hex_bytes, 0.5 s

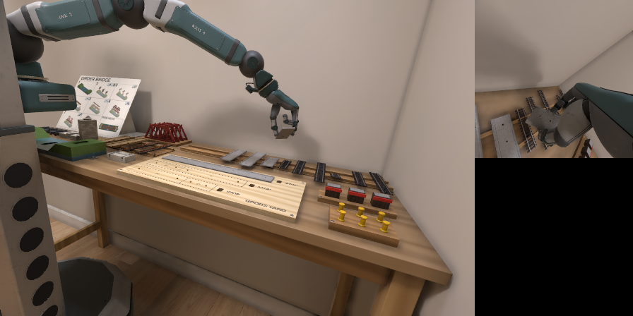R 167 100 714, 11 99 -6, 99 -10 12, 24, tips 16 18 125, 15 72 126, 6 44 67. Base. Camera 226, 2 27 96, 100 -8 0

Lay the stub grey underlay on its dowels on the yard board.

800800800800800800E768008008008008008008008008004A97EA8AD
